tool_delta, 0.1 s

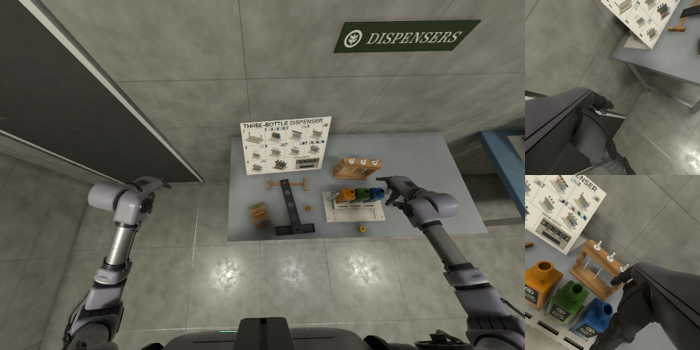R 536 745 217, -1 100 1, -3 -1 100, 70, tips 15 -12 123, 26 103 125, 5 44 74, -11 40 66, -27 38 59. L -410 677 166, -22 95 -23, -24 -28 -93, 96, tips 15 12 123, 26 -105 124, 5 -106 125, -16 -106 122, -40 -102 103. Base. Camera 917, 0 93 36, 100 0 0

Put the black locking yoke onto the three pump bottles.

R520499502500500491492t500507501i499493500m500500500r500500499l500500500 L500500500 B500500500
